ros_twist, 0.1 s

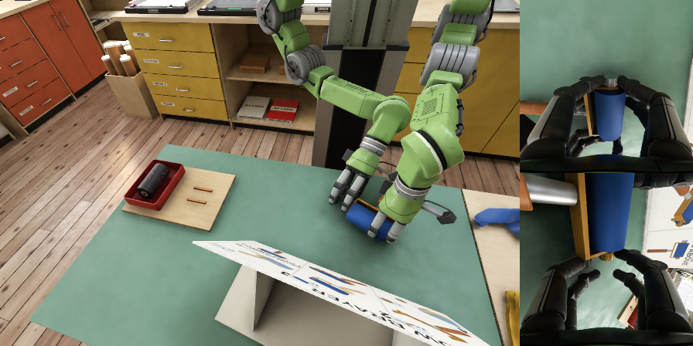R 449 -44 29, 61 -37 -70, 63 -31 71, 20, tips 18 -17 147, 18 19 146, -18 18 146, -18 -18 146. L 510 65 34, 0 0 -100, 84 -54 0, 15, tips 19 22 146, 18 -9 146, -18 -39 146, -18 36 147. Base. Camera 884 -123 603, -65 -20 -73, -21 97 -8

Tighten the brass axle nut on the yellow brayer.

right_twist: {linear: {x: 0.000, y: 0.000, z: 0.000}, angular: {x: 0.00, y: 0.00, z: 0.00}}
right_gripper: {position: 0.016}
right_thumb: {thumb_x: 0.000, thumb_y: 0.000, thumb_z: 0.000}
right_index: {index_x: 0.000, index_y: -0.016, index_z: 0.001}
right_middle: {middle_x: 0.000, middle_y: -0.016, middle_z: 0.000}
right_ring: {ring_x: 0.000, ring_y: 0.015, ring_z: 0.000}
left_twist: {linear: {x: 0.000, y: 0.000, z: 0.000}, angular: {x: 0.00, y: 0.00, z: 0.00}}
left_gripper: {position: 0.000}
left_thumb: {thumb_x: 0.000, thumb_y: 0.000, thumb_z: 0.000}
left_index: {index_x: 0.000, index_y: 0.000, index_z: 0.000}
left_middle: {middle_x: 0.000, middle_y: 0.000, middle_z: 0.000}
left_ring: {ring_x: 0.000, ring_y: 0.000, ring_z: 0.000}
cmd_vel: {linear: {x: 0.000, y: 0.000}, angular: {z: 0.00}}
